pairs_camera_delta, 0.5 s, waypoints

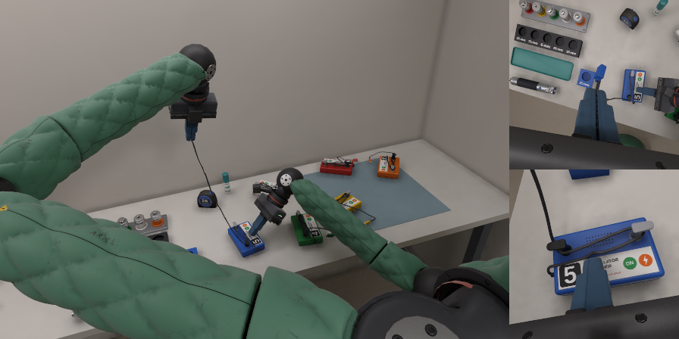R -5 205 1168, -57 80 15, -44 -46 77, 0. L -169 -91 932, -19 68 70, 94 -7 32, 0. Camera 845, -8 -84 -54

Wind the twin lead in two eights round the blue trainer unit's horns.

R: position x=+1 y=+8 z=+4 rotation rx=+0.0 ry=+0.4 rz=-0.7 grip=+1 | L: position x=+58 y=-60 z=+97 rotation rx=+3.8 ry=+0.6 rz=-1.7
